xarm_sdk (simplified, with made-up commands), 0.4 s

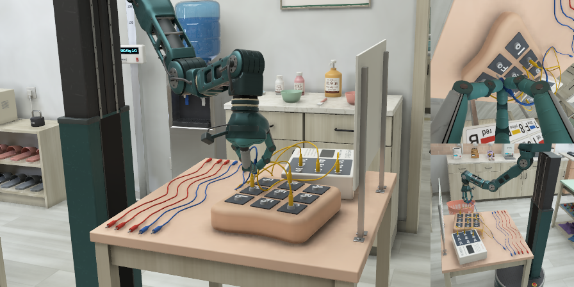R 489 -255 178, -3 45 -89, -8 89 45, 5, tips 0 -8 147, 11 6 150, -10 6 150. Base. Camera 912 -1449 552, -39 89 -24, 92 39 -4
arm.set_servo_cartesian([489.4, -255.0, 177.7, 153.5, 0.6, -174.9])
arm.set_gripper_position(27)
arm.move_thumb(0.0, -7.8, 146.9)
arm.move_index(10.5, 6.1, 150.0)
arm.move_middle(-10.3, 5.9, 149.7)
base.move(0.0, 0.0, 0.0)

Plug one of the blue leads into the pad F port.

arm.set_servo_cartesian([496.6, -219.0, 136.7, 140.1, 2.7, -174.1])
arm.set_gripper_position(0)
arm.move_thumb(0.0, -7.7, 146.8)
arm.move_index(-0.2, 0.3, 144.0)
arm.move_middle(-0.1, 0.1, 143.7)
